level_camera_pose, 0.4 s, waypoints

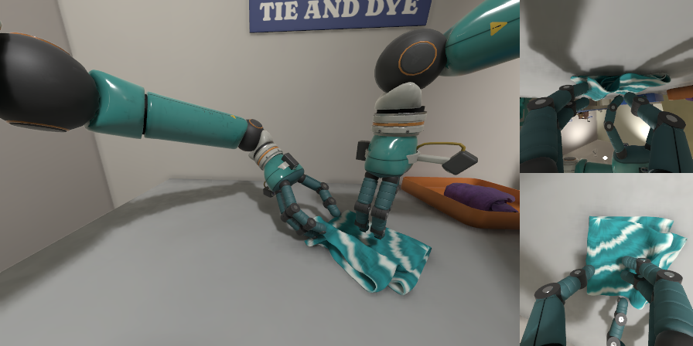R 206 165 265, 6 100 5, -75 8 -66, 37, tips 0 -25 145, 12 30 146, -12 28 146. L 117 172 278, 60 59 -54, 73 -13 67, 50, tips 0 34 145, 12 -33 146, -12 -33 146. Base. Head 6 17. Camera 206, 0 29 96, 100 0 0
R551541316506600505425508434037t500500500i500500500m500500500 L529543319560559446573487567050t500500500i500500500m500500500 B500500500 E500500

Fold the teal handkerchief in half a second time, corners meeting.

R554539304503600500444501417033i500494500m500496500 L531545320560559446573487567051t500499500
